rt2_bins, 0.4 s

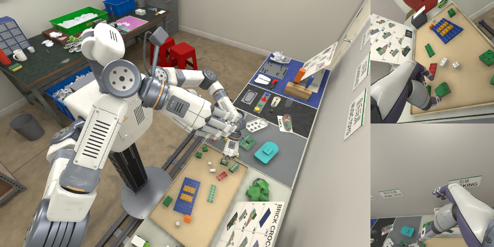R 485 6 724, 21 76 -62, 97 -24 4, 96, tips 15 -12 123, 21 106 124, 4 106 125, -13 107 122, -28 104 102. L 480 297 68, 0 -1 -100, -24 97 0, 26, tips 15 -19 124, 15 -75 126, 6 -44 74, -11 -40 66, -21 -39 60. Base. Camera 610 -297 1052, -37 53 -77, 82 57 0

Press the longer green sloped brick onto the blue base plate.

0 128 128 128 128 128 128 0 128 128 128 128 128 128 128 128 128 128 128 128 128 128 128 128 128 119 128 128 128 183 128 128 128 128 128 128 128 128 128 129 128 128 128 128 128 128 128 128
